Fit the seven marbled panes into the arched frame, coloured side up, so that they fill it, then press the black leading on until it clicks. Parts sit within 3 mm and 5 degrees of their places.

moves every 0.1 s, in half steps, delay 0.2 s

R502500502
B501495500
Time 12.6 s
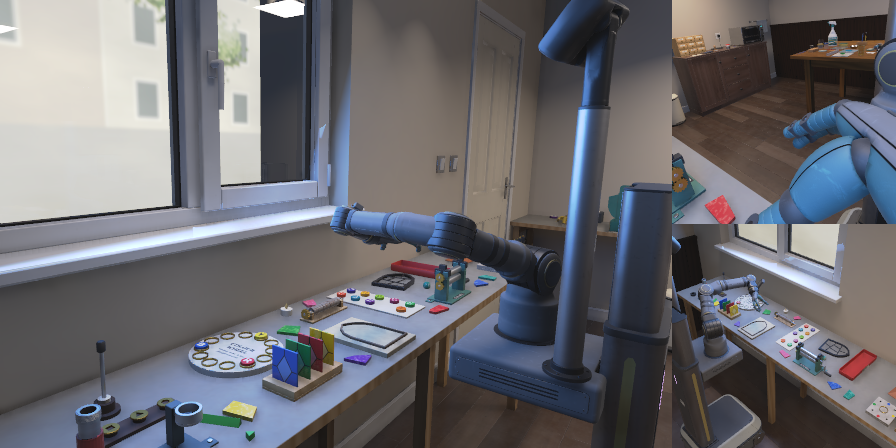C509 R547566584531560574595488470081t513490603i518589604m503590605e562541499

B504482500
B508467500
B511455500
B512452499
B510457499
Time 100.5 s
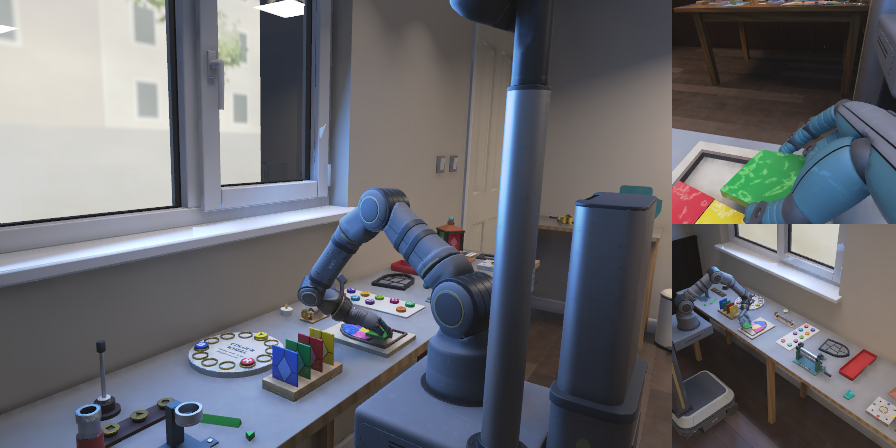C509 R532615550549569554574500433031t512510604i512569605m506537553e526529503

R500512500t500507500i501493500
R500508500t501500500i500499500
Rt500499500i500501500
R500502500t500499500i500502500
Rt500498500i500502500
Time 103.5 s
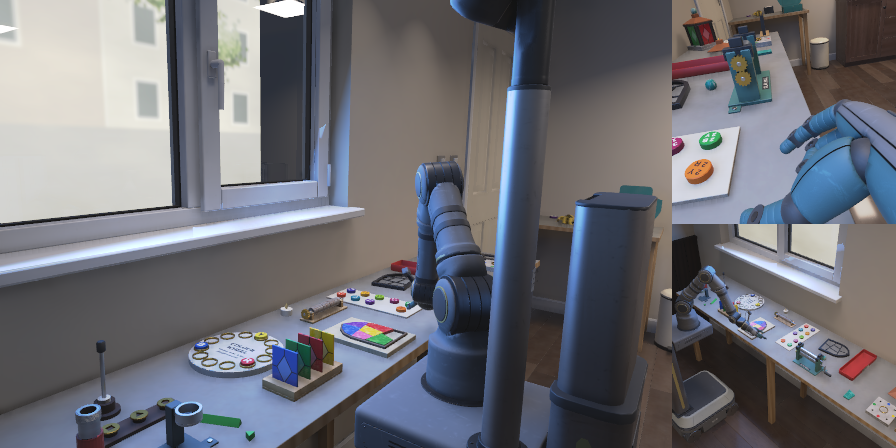C509 R566610585456561566583499556037t513506605i513573605m506536562e559515503

R538530473498456502500
R523518483498474500500
hold
R500502498500496500500
hold
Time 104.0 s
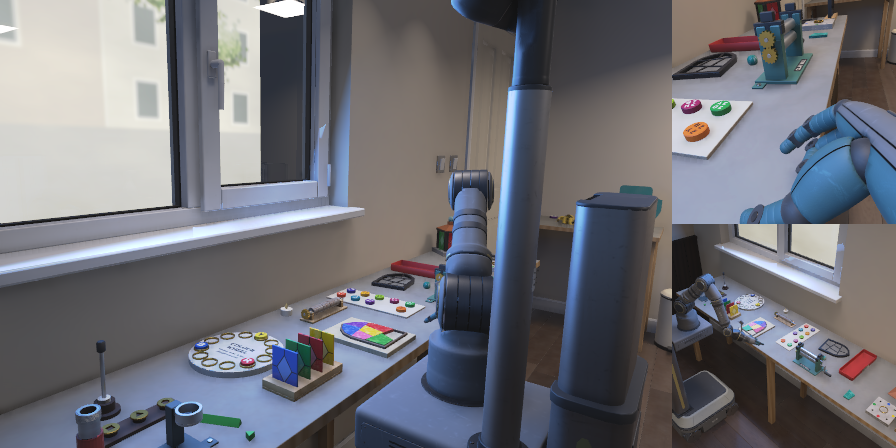C509 R573616580439562550563500577037t513506605i513573605m506536562e572519505

hold
hold
B500496500
B500489500
B500482500
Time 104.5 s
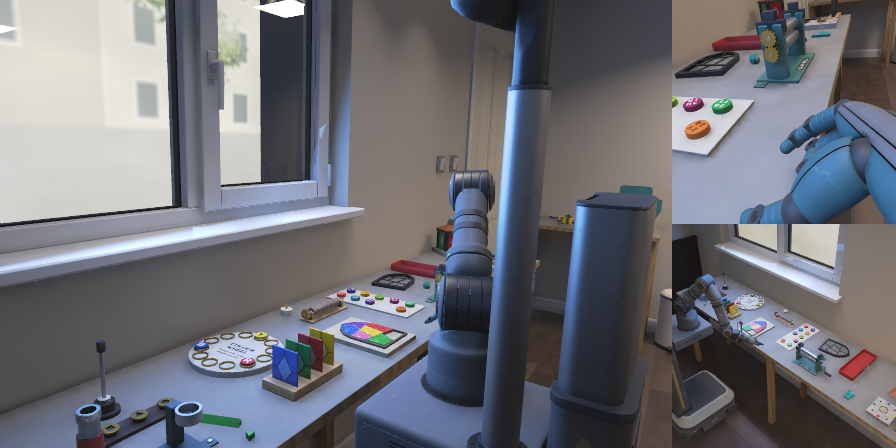C509 R573616580439561550563500578037t513506605i513573605m506536562e573519506

B500475500
B500469500
B501462500
B501456500
B500450500
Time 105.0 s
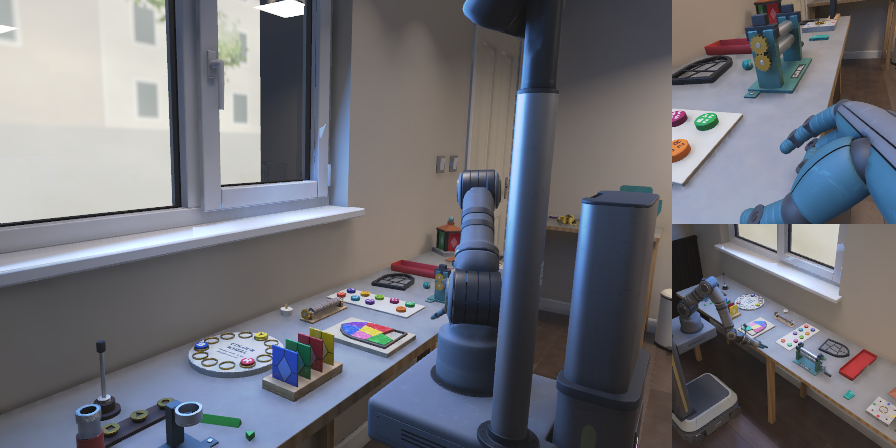C509 R581616592439561550563500578037t513506605i513573605m506536562e581519517

B500445500
B500440501
B501436501
B501433500
B501431500
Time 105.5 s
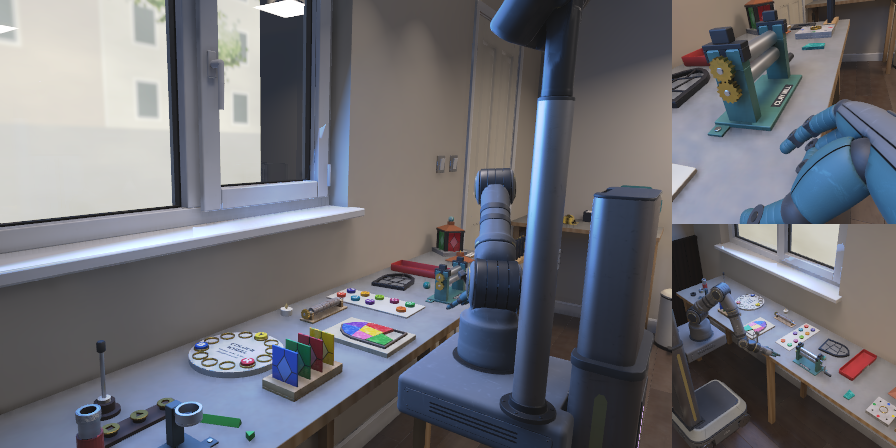C509 R599616616438561550563500578037t513506605i513573605m506536562e599519542

B500429500
B500427500
B501426500
B501425500
B501426500
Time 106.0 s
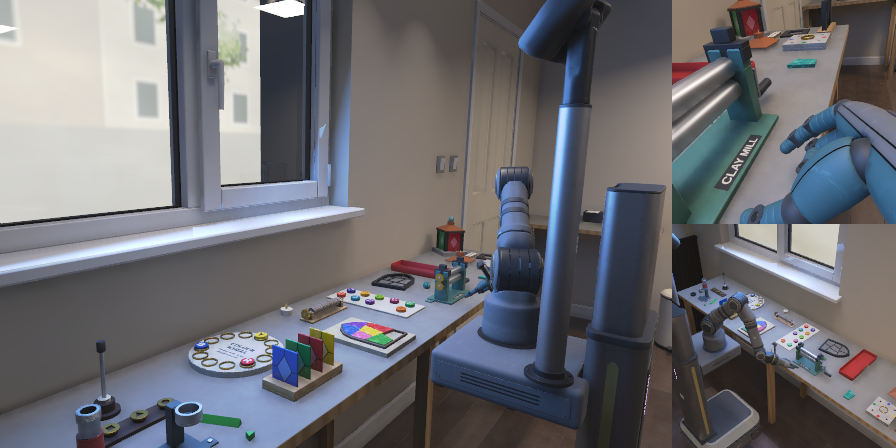C509 R622616647438561550563500578037t513506605i513573605m506536562e621519572

B500428501
B500431501
B500433500
B501436500
B501440500
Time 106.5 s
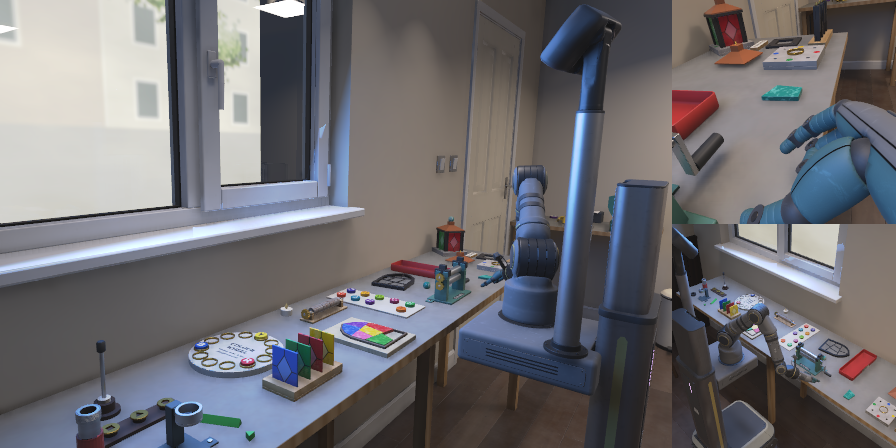C509 R644616678438561549562500578037t513506605i513573605m506536562e643519603

B501445500
B500450500
B500456500
B500462500
B500468500
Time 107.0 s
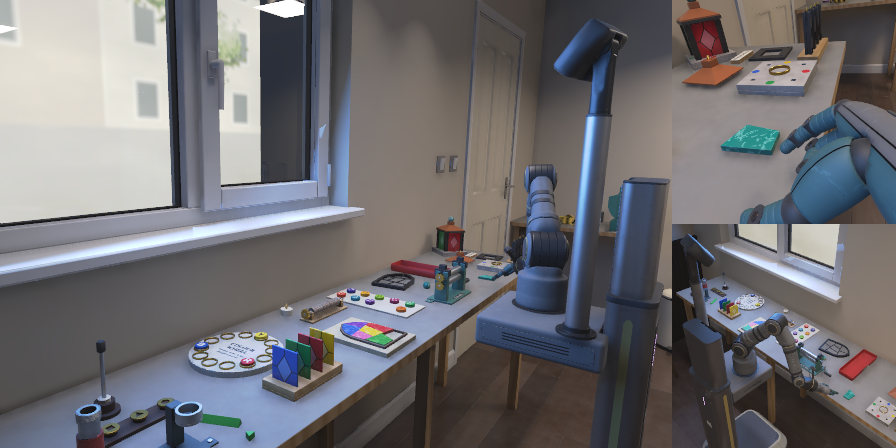C509 R660616701438561549562500578037t513506605i513573605m506536562e660519626

B500475500
B500482500
B501489500
hold
hold
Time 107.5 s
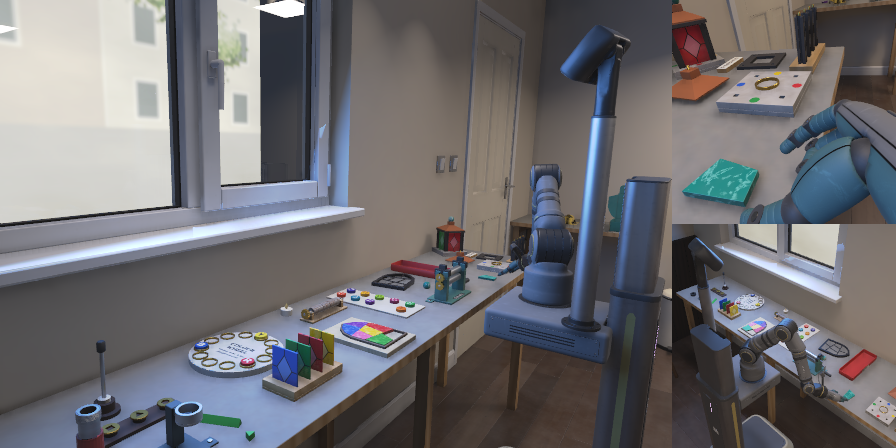C509 R668616711438561549562500578037t513506605i513573605m506536562e667519636

hold
hold
hold
R496478501
R491456505
R473450516
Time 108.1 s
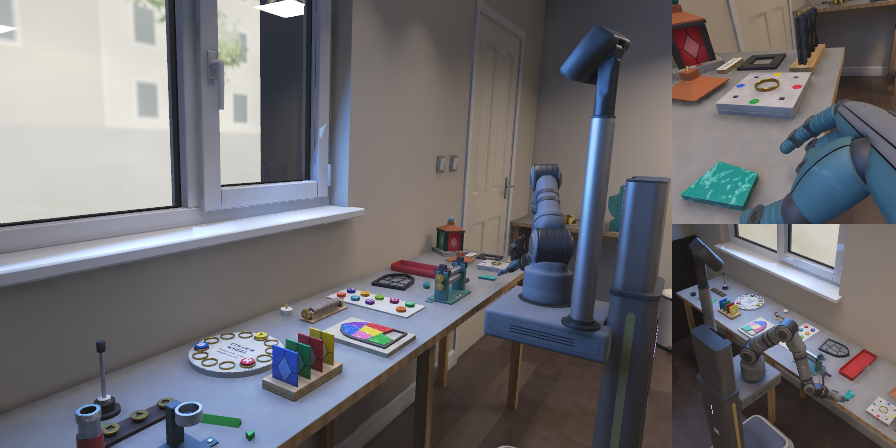C509 R667616711438561549562500578037t513506605i513573605m506536562e667518636

R458466526
R458504526
R467538521
R482556512
R491552507
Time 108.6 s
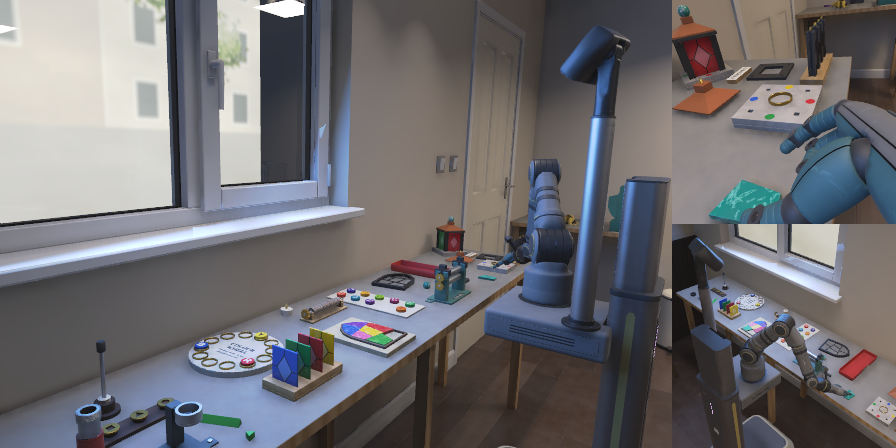C509 R662611714438561549562500578037t513506605i513573605m506536562e664517634

R496534501
hold
hold
hold
hold
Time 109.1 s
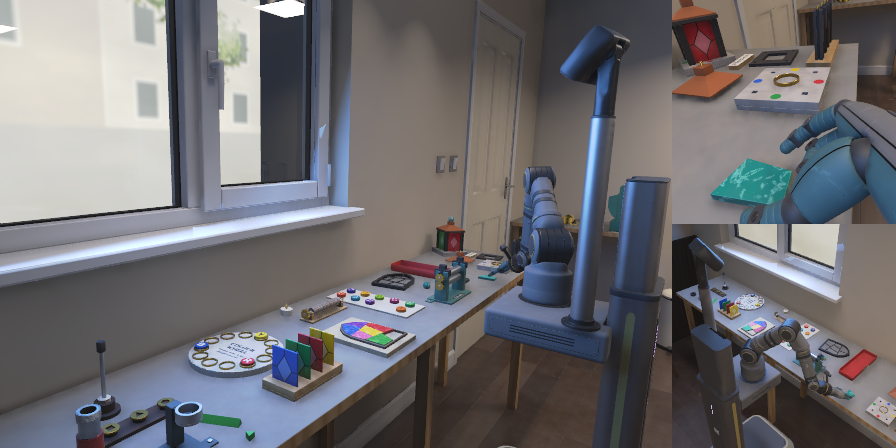C509 R660618715438561549562500578037t513506605i513573605m506536562e664521639

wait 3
R498500500
hold
hold
R492494511
R487494522
R482506530
R482522530498502500500t500501500i500497500
R487534520t500503500i500495500
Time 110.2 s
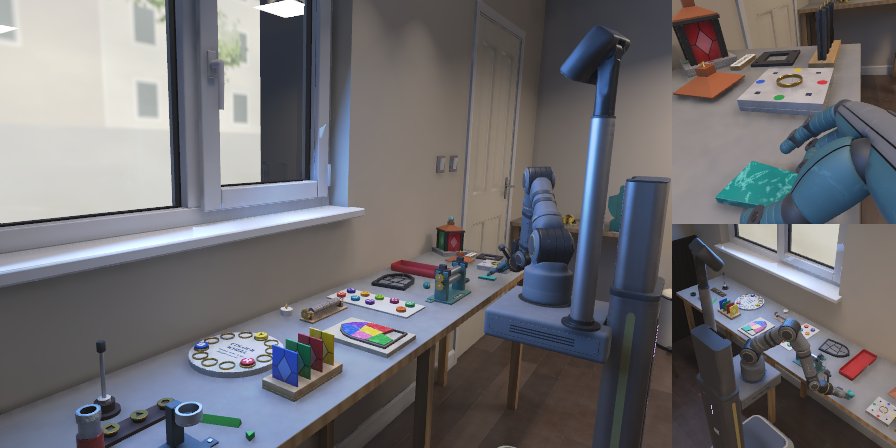C509 R658618718438561549562500578037t513506605i513573605m506536562e663522640

R492534511
Rt500503500i500495500
Rt500503500i500495500
R500504500t500503500i500495500
Rt500504500i500495500
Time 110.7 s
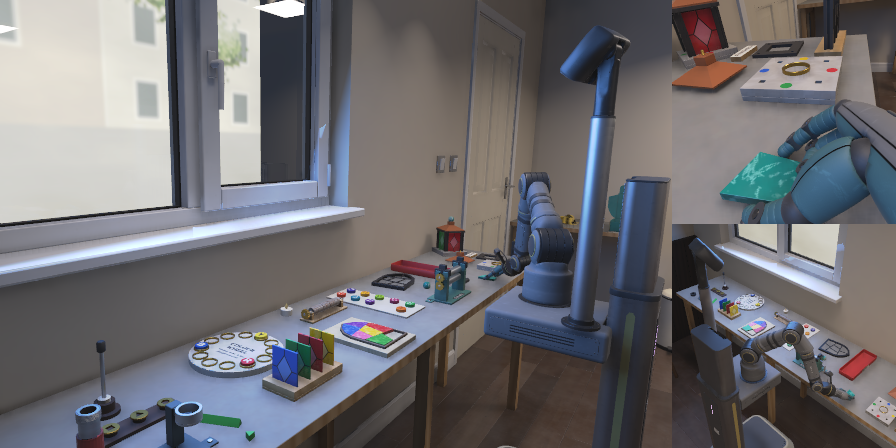C509 R657624720439562549563501578030t513509605i513566605m506536562e662526643

Ri500495500
Rt499504500i499495500
Rt500502499i500497499
Rt500508499i500493499m500500499
Rt500513498i501488497m500500497
hold
R498486500t500513498i501487497m500500497
R496458499m500500497
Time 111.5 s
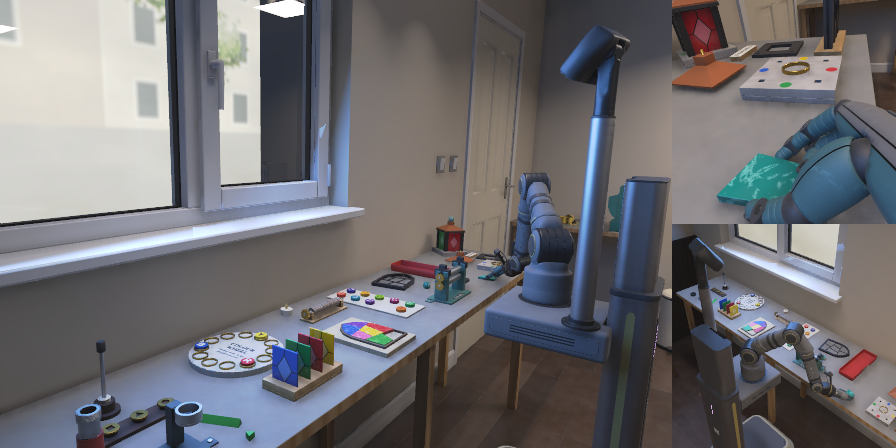C509 R657624720439562550563500578024t513513604i513561605m506536560e662526643

R493420495500498500500t501510499i501490498
R486386486500496500500t501506499i501494499m500500497
R473366478502488500500t501504500i501495500
R455358473502474500500m500500498
R439364473500458500500t500507499i501494499m500501498
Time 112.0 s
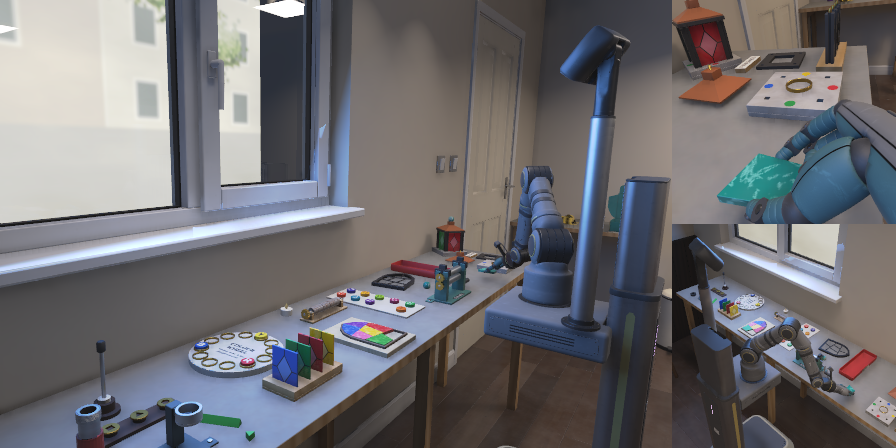C509 R655611719438562549562500578025t513512604i513561605m506537556e661515633

R423380473500444500500t500509499i501492498
R409404471500434498500t501510499i501491498
R396426467500428500500t501511499i501490498m500500499
R382448461498426500500t501512498i501488497
R373462453498428500500t501513498
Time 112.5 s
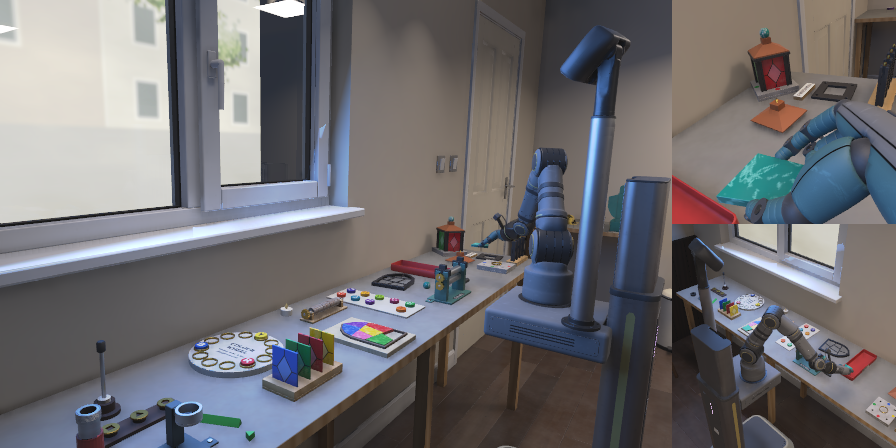C509 R641586712426561527533499594025t513512604i513561605m506537554e662505618

R365476444498432500500t501515498i501486497
R362486436500438500500
R359492425500444500500
R362498417500452502500
R364504410500456502500t501512498i502487497
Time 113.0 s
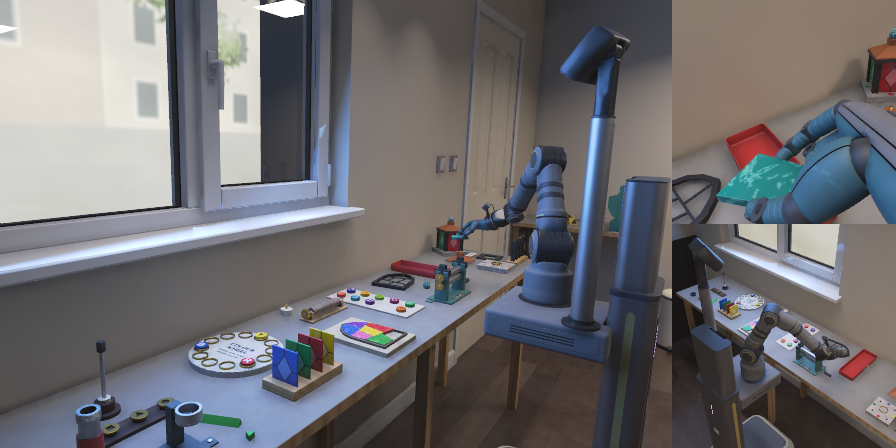C509 R614579700422562489486500599024t513513605i512561605m506537553e659505617

R366508404500462500500t501511499i502489498
R371510399500466500500t500506499i501493499
R376512393500470500500
R381514386498472500500m500500501
R386516380498474500500
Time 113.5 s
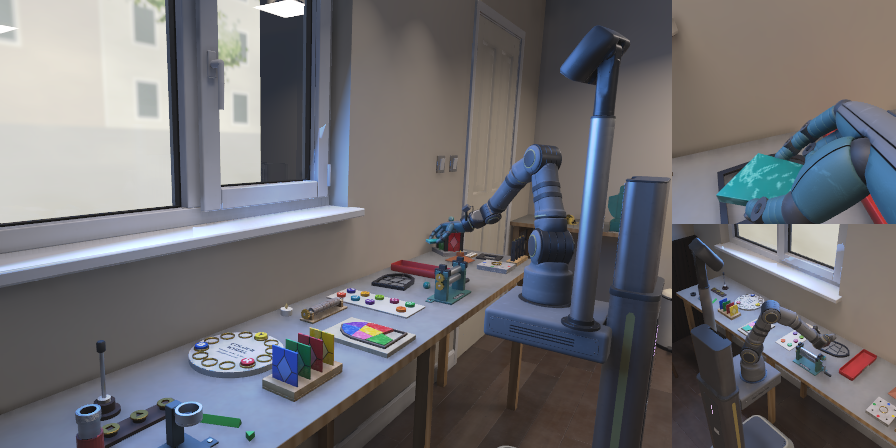C509 R587580680429562467458500591025t513512605i513561605m506537553e653504615

R393518375500476500500
R400520370500480500500
R408522366500482500500
R413524360500482500500
R422526355500484500500
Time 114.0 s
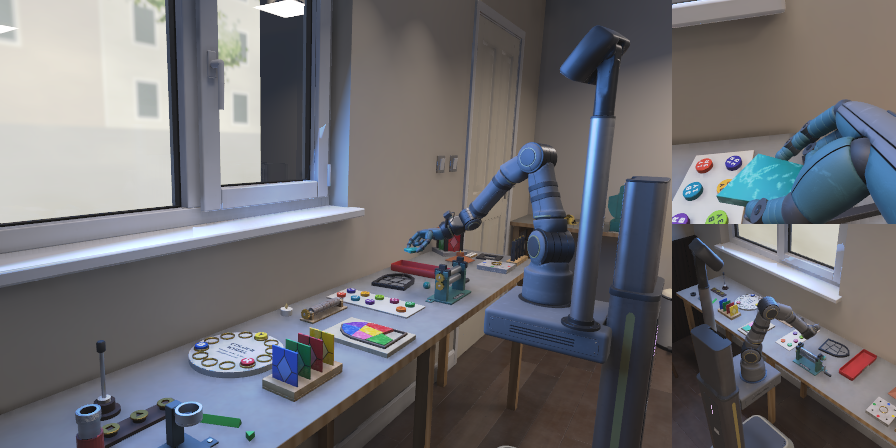C509 R565584654435562455443500582025t513512604i513561605m506537554e648503611

R428528352500484500500
R435532351500486500500
R441534348498488500500
R449538347498488500500
R458540344498490500500
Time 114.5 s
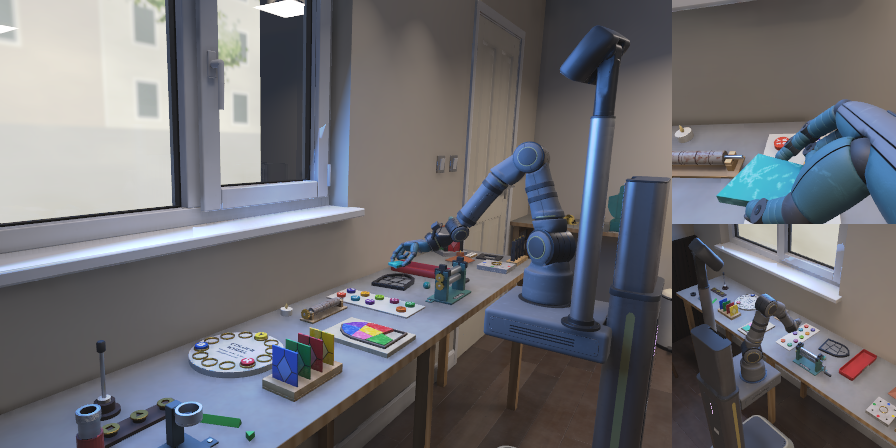C509 R550590623440562449434500576025t513512604i513561605m506537554e641503608

R468544346500490500500
R476550345500492500500
R486556348500492500500
R491562353500494500500
R497566366500494498500
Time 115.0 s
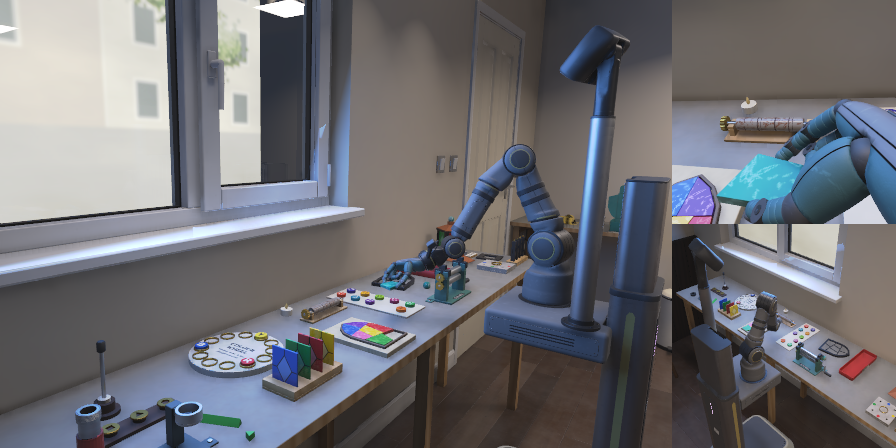C509 R542598591444561444429500570025t513512604i513561605m506537554e629507606

R501566383
R501562409
R497552435500498500500
R496538461
R497522481
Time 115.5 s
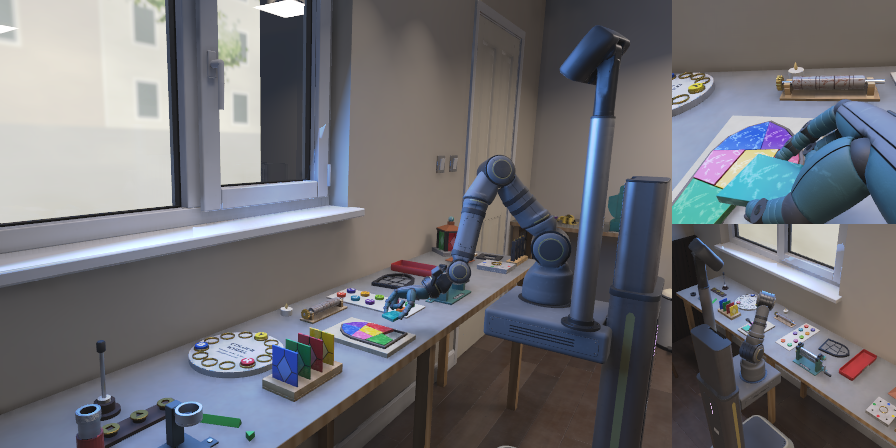C509 R542612565447562442427500568025t513512604i513561605m506537554e612517601

R497508493
hold
hold
hold
hold
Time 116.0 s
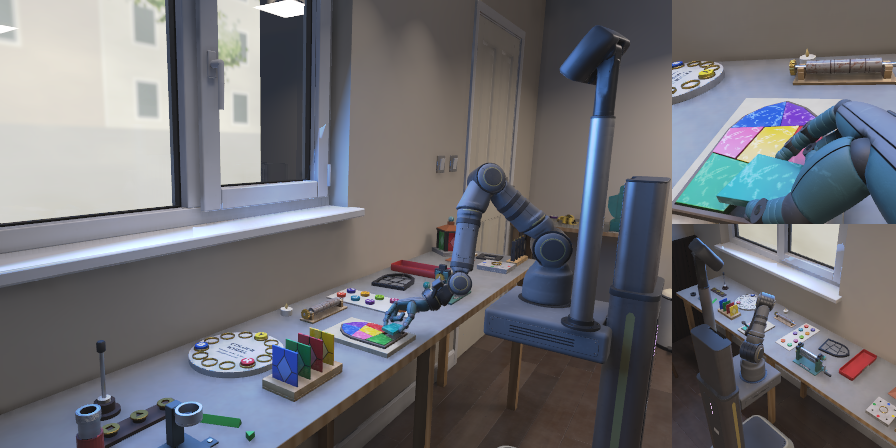C509 R541616562447562442426500568025t513512604i513561605m506537554e609520601

hold
R502498502
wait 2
R502506502
R504512503500500502500t500506499i501495499
R504514503t500502500i500498500
R502510502t500499500i500501500
Rt500498500i500501500
Rt500498500i500502500
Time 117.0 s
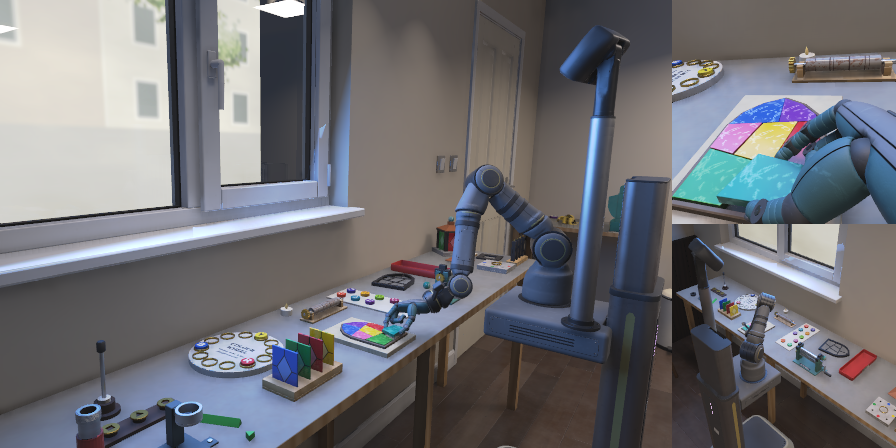C509 R542618562446561442426500568026t513511604i513562605m506537554e608521601

Rt500498500i500502500
Rt500497500i500506500m500500501
Rt500499500m500499504
Rm500499506
Ri500502500m500500506
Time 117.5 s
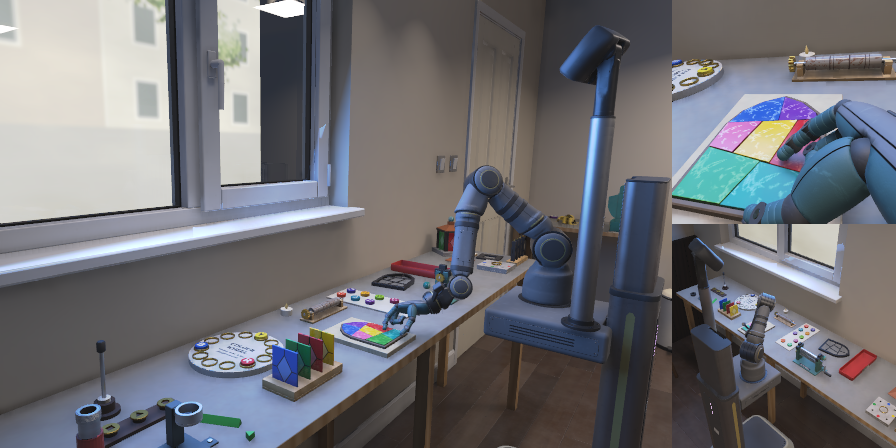C509 R542618562446561442426500568032t513508604i513568605m506537555e608521601

hold
R501486504m500500503
R502460512
R499434534t500495500i500506500
R493414566497500504500
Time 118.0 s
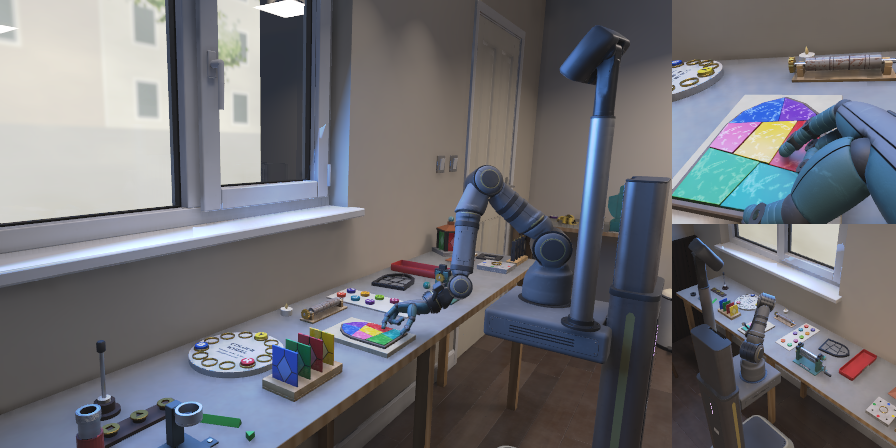C509 R542616562446561442426500568032t513509604i512569605m506536562e609520601

R486414599495500505500
R478422626493500505500
R475438644495498505500
R475452656495498503500
R481464663
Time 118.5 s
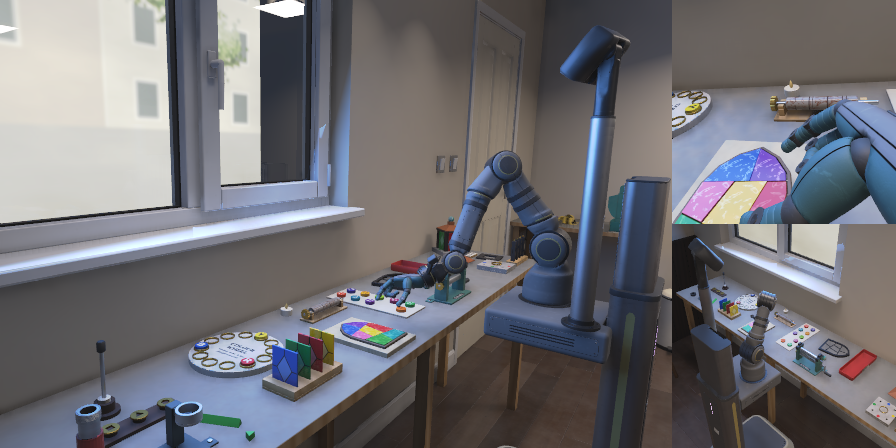C509 R538600581445558440426500567040t512504604i512575605m506536562e625509607

R486472664
R494480665
R500486666502498498500
R508490667505498497500
R516492668507498495500
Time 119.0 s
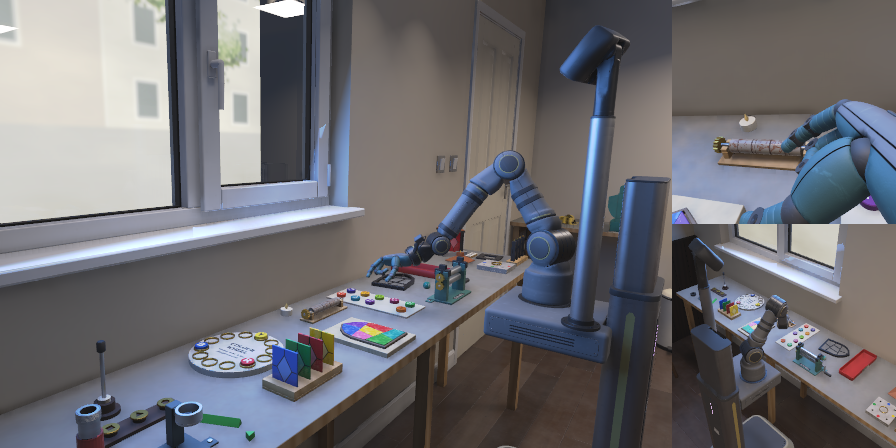C509 R535594614445557439425500567040t512504604i512575605m506536562e633512622

R524494667511500494500
R531498664514500490500
R537502661516500488500
R544508658516498484500
R551512653519498482500
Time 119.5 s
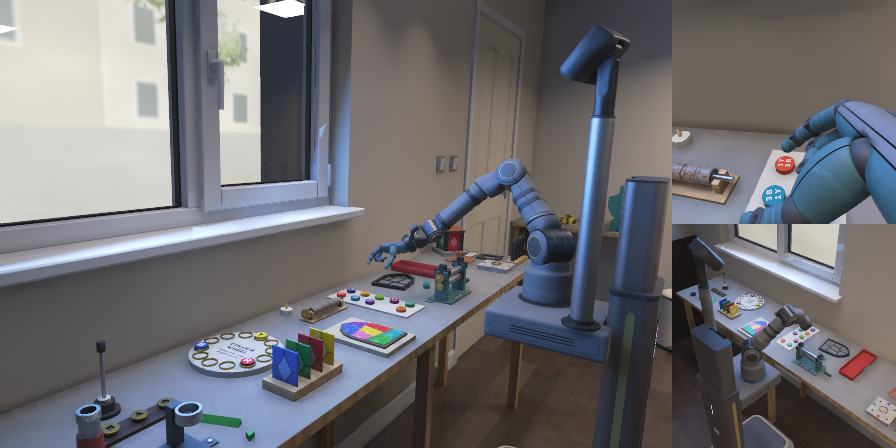C509 R539593648449564443425499566040t512504604i512575605m506536562e640518634

R557518648521498479500
R564522643525498477500
R569530639528498474500e487530522
R572540632530498472500e488534525
R571552621533500470500e488536527
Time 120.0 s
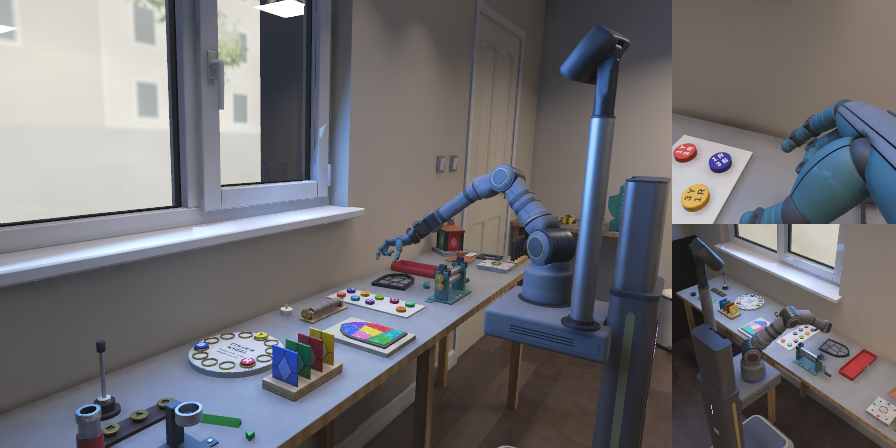C509 R550597679459578453424500565040t512504604i512575605m506536562e637522637

R566562602530500472500e488540527
R553572582525500477500
R538572558518500484500
R521566537
R509548520
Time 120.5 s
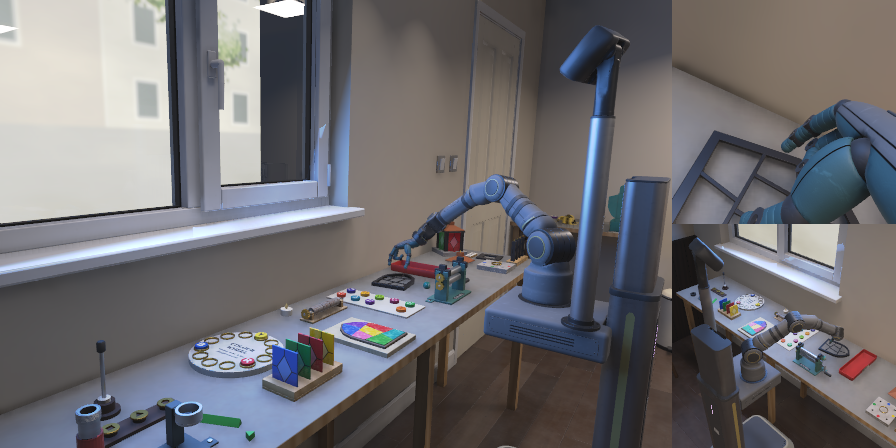C509 R563611700475592469423500564040t512504604i512575605m506536562e634531643

R503528508502500498500
hold
hold
hold
hold
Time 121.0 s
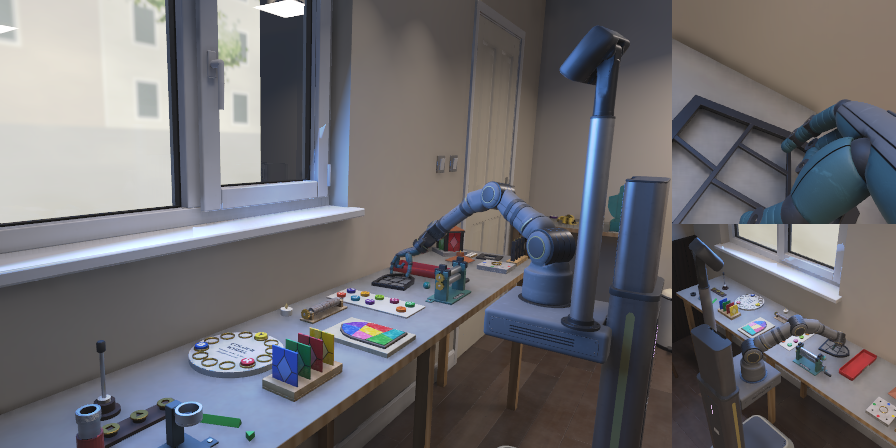C509 R564617703476593471423500564040t512504604i512575605m506536562e634535645

hold
hold
R500500498
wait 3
R491494495
R481494489
R476506486
R479524489t500504500i500498500
R489534494t500506500i500495500
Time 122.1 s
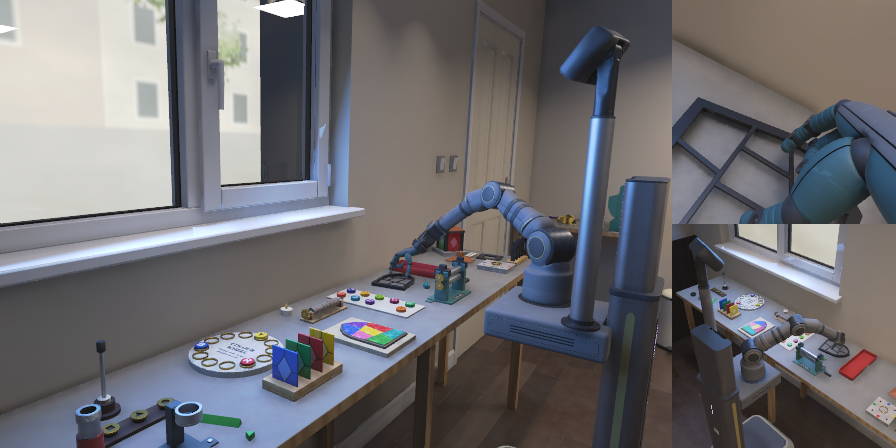C509 R563616702476593471423500564040t512504604i512575605m506536562e632534644

R494532497t500506500
R498522500t500505500i500495500
Rt500504500i500495500
Rt500504500i500495500
Ri500495500
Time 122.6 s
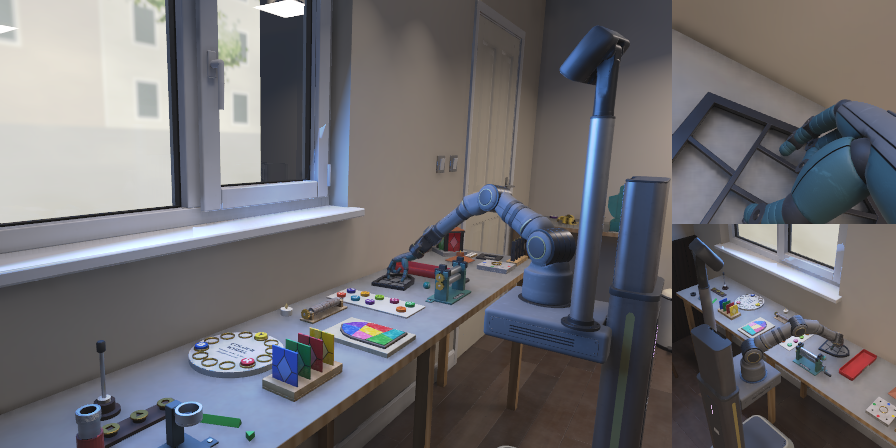C509 R561622701476593471423500564030t512510604i513569605m506536562e631538645

Rt501500500i500499500
Rt501505500i501494500m500500499
Rt500511499i501489499m500500497
Rt500514498i501487498
Rm500500497
Rt501515497i502485497m500500497
R495488491498498502500
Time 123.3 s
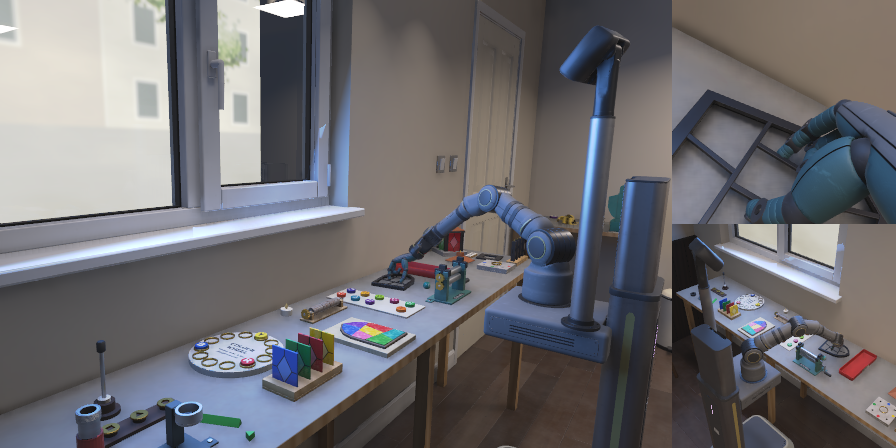C509 R560622701476593471423500564026t512513604i512565605m506536559e631538645

R489468476495496503500t501515498m500500497
R474450454489490508500e510470487
R455438433479480517500e509478491
R438436414469470522500m500500498e502496498
R425438402462462525500
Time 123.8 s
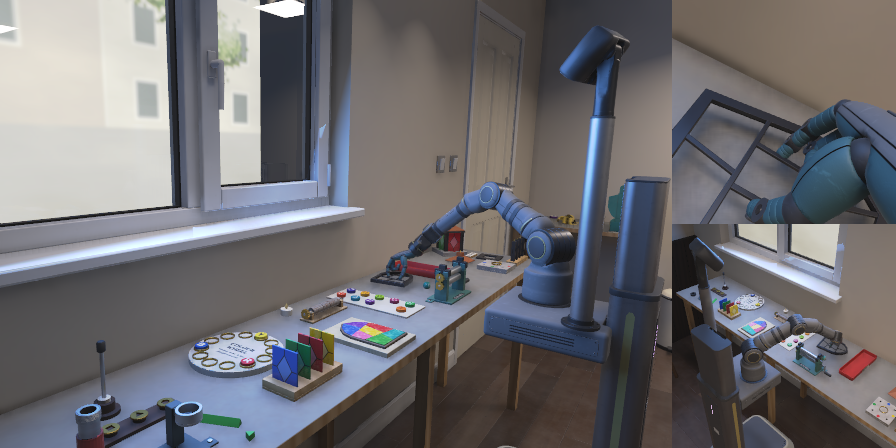C509 R557616694474590465420500560026t512513604i513565605m506536556e632534644

R419444391460458523500
R418448385461456521500m500501498
R419454377465456515500
R422458369468456512500e457530492
R427462362475456508500
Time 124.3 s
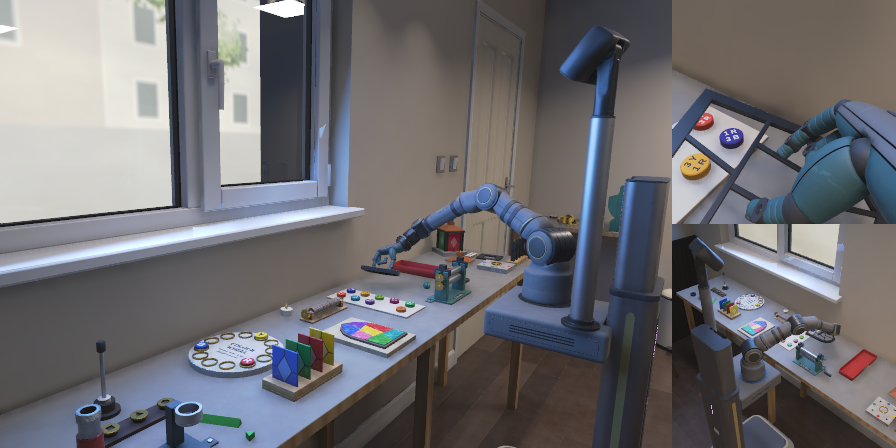C509 R541604671476573436406500535026t512513605i513565605m506537553e627538643

R433464359479454505500
R438468354485454504500
R443470348492454501500
R452474344498456502500e451498459
R458476340504456501500e456492453
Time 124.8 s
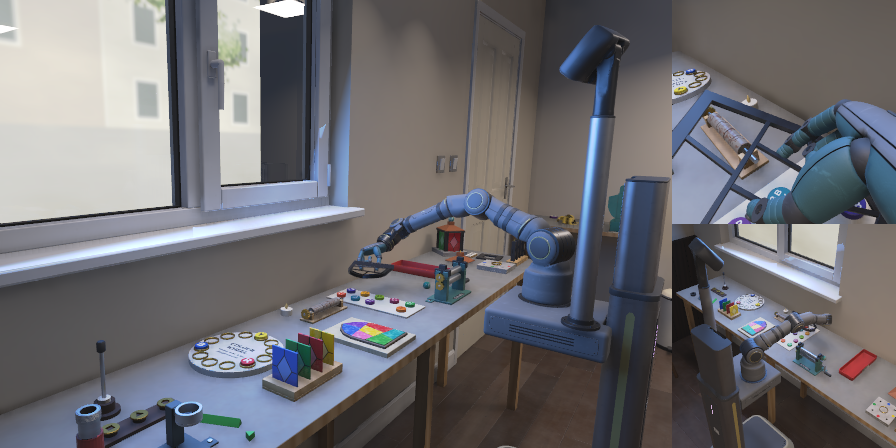C509 R529597644495563422400500507026t512513605i513565605m506537553e619541640

R469480338510456501500e457484449
R475482337516454502500e457476437
R483486336521454505500t503515498i501486498e460468428
R491490335527454510500
R501500338532454515500
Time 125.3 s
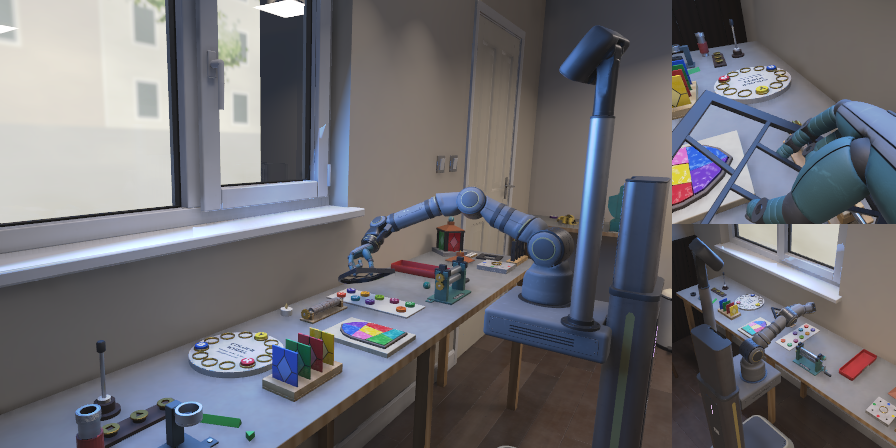C509 R522593608521568430404500471026t512513605i513565605m506537553e608538626

R511508342538456518500e484450415
R516524349539456522500e489454411
R523542358541460526500e493456412
R522560378535466525500
R517576408527474520500t500515497i501485497
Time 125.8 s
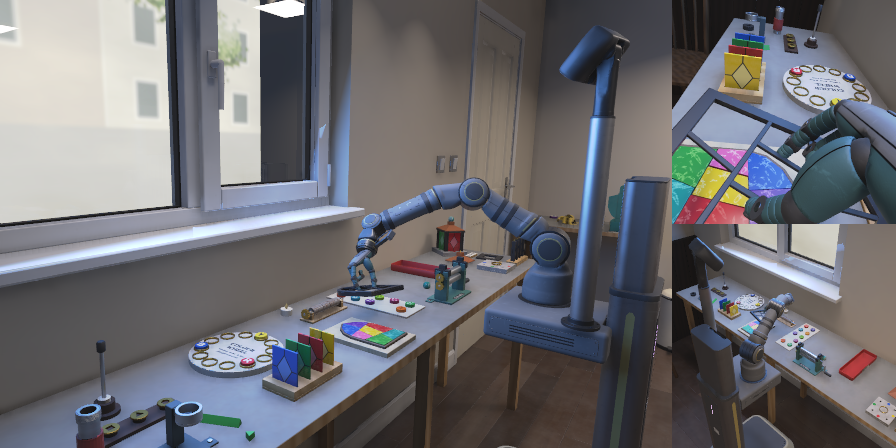C509 R525597576529586458418500443026t514513605i513565606m506537553e604529609

R511578441518484513500
R505572466
R502552486
R501530494
hold
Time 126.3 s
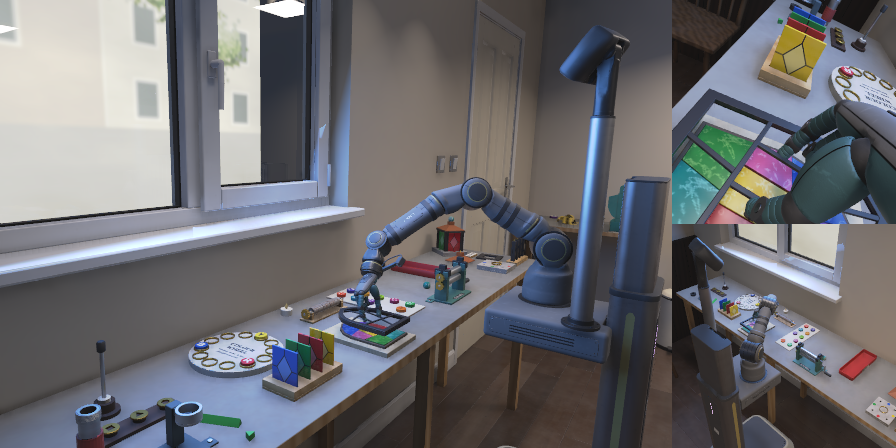C509 R527612563525593473425500433026t514513604i513565605m506537553e601530602

hold
hold
hold
hold
hold
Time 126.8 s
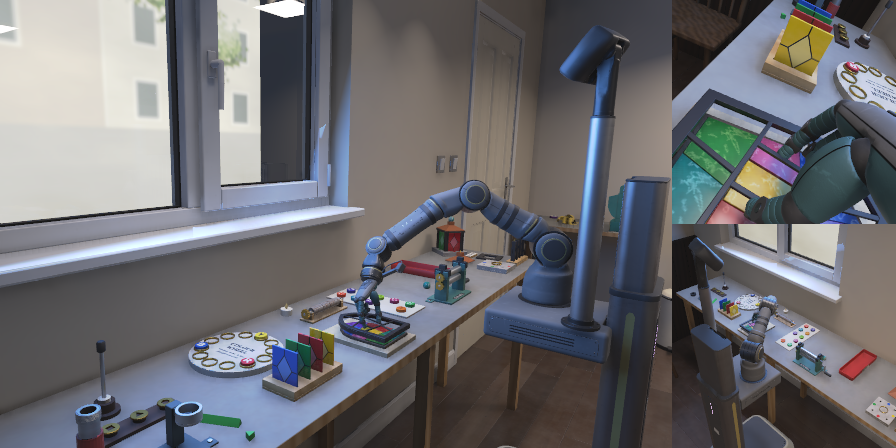C509 R527614563524593473425500434026t514513604i513565605m506537553e600531602

R501496504
hold
hold
hold
Rt499515497
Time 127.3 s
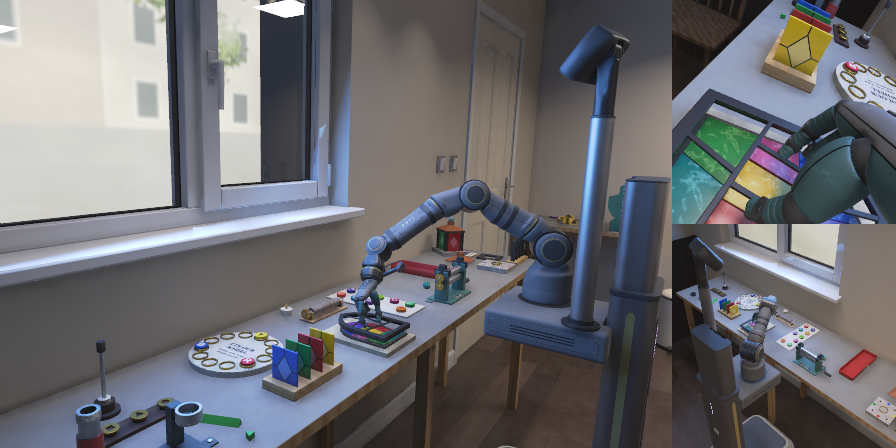C509 R527613563524593473425500434026t514513604i513565605m506537553e601531602

hold
hold
R502506500500498502500
R502512500500496502500
R502518500
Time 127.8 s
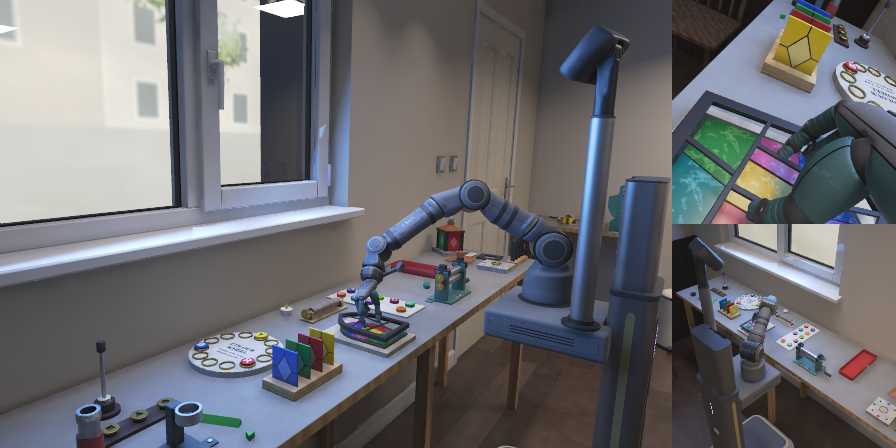C509 R527614563524593473425500433026t512513604i513565605m506537553e600531602

R502518500t501511499i501489499e493508491
R502514500t500504500i500496500
R502508502t500499500i500501500
Rt500499500i500501500
Rt500498500i500502500
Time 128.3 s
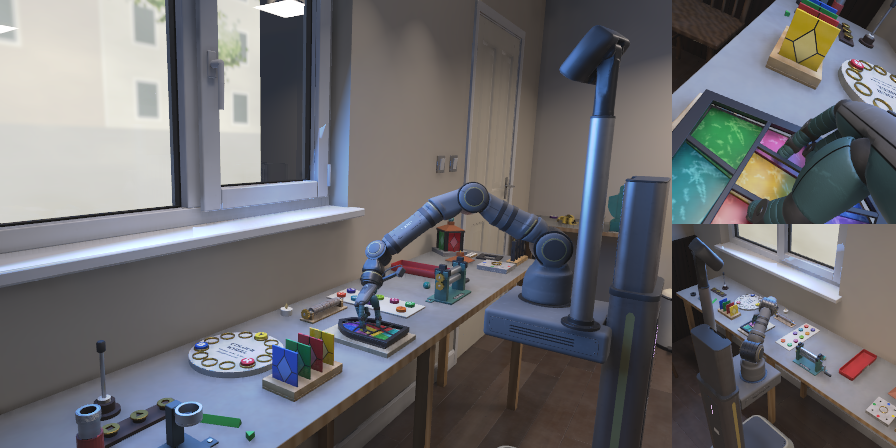C509 R527617563524593473426500432028t511512604i512566606m506537553e599533601

Rt500498500i500502500
Rt500496500i500504500
Rm500499504
Rt501498500m500499506
Rt501500500m500499507
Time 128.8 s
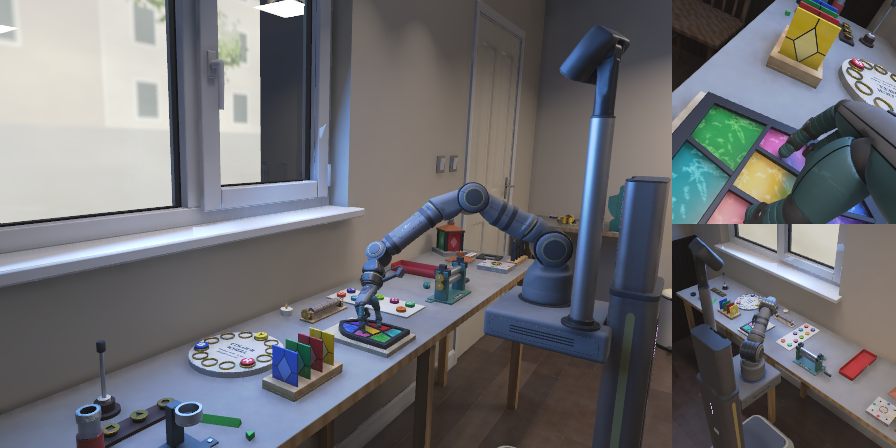C509 R527617563524593473426500432033t511508604i512570606m506537553e599533601

Rm500500505
R500494500m500500504
R500488500
R502480500503494505500
R502474502508482511500
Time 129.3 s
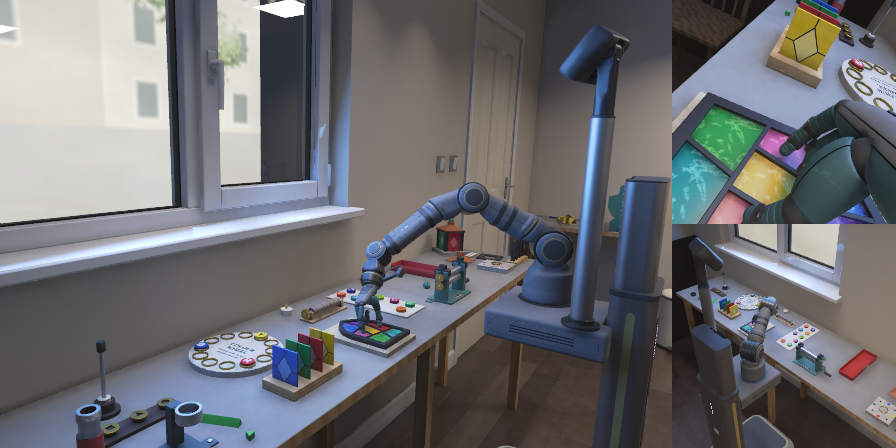C509 R527617563524593473426500432033t512508604i512571606m506536561e599533601

R502478500510478514500
R500484502
hold
hold
R502498500
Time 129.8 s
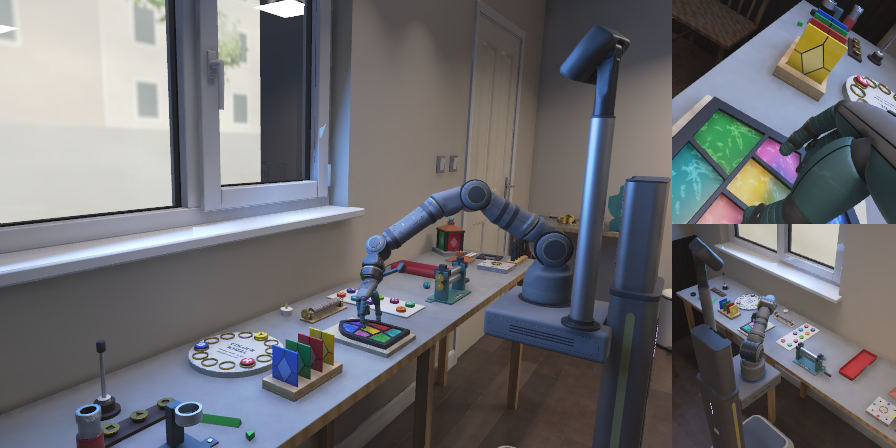C509 R527613563520596480434499425033t512508604i512571606m506536562e600531600

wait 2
Rt500495501i501506499m499501505
Rt500483499i502520495m498511521
Rt500471492i504528491m498540534
Rt500469487i505532486m498566525
Rt499477487i504522488m500564507
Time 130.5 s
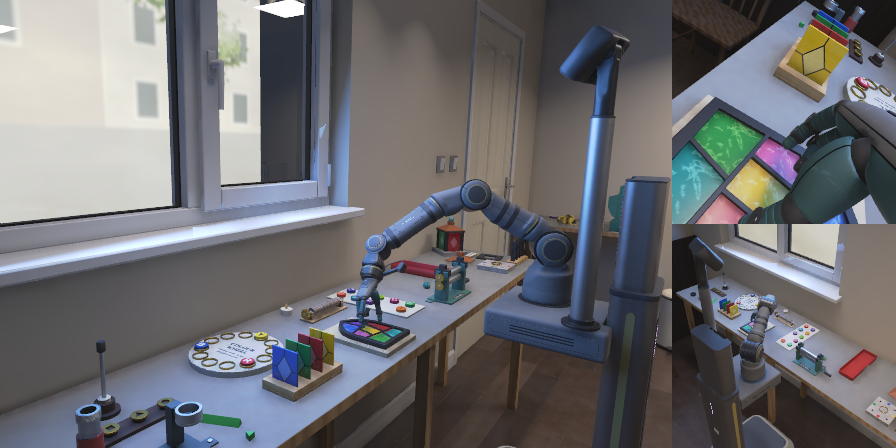C509 R527613563520596480434499425063t512493604i514588602m504547584e600531600

Rt501487490
hold
Rt501498497i500501499
R502498502500498502500t500502502i500496503m500497503
R502494502501492504500t500508506i500490507m500490507
